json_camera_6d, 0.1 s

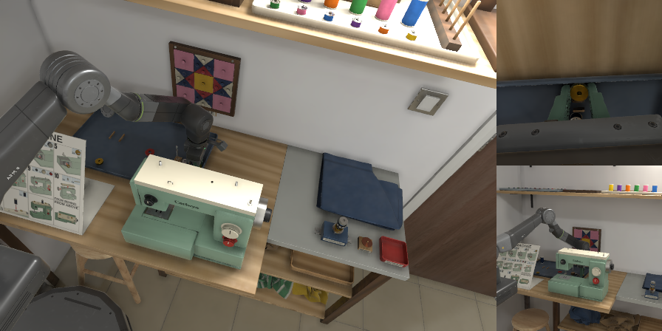R -182 1 1109, -13 63 77, -21 74 -64, 25. Base. Camera 892, 12 -63 -77
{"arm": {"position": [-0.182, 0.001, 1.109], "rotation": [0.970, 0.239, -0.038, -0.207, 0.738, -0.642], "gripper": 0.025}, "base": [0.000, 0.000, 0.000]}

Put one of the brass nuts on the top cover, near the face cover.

{"arm": {"position": [-0.182, -0.001, 1.105], "rotation": [0.970, 0.239, -0.039, -0.207, 0.738, -0.642], "gripper": 0.017}, "base": [0.000, 0.000, 0.000]}
